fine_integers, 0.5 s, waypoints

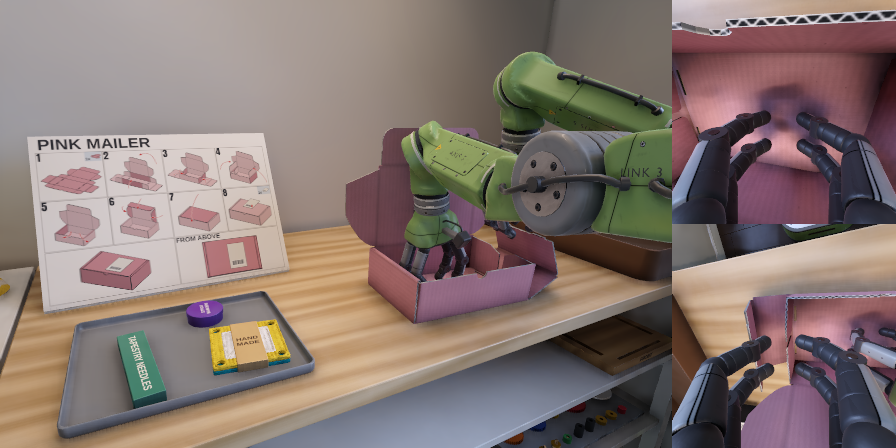R 526 -95 131, 9 -22 -97, 10 97 -21, 26, tips 18 -21 147, 18 21 146, -18 21 147, -18 -20 147. L 568 42 22, 5 -20 -98, 9 98 -19, 27, tips 18 21 145, 18 -23 146, -18 -22 147, -18 24 147. Base. Camera 15 547 353, 84 -45 -29, -46 -89 3
52576,-9536,13093,1379,30186,-3249,2588,1806,-2112,14685,1842,2076,14638,-1842,2075,14670,-1842,-2006,14655,56779,4228,2165,1243,30690,-3047,2743,1819,2075,14533,1842,-2268,14641,-1842,-2235,14652,-1842,2367,14702,0,0,0

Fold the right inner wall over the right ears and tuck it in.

52862,-11133,14847,1275,30226,-1740,3722,1806,-2816,14689,1842,2783,14639,-1842,2776,14670,-1842,-2823,14656,56604,4241,475,1284,30609,-3290,4533,1656,3803,15026,1842,-2311,14637,-1842,-2252,14643,-1842,2377,14732,-2,2,-1
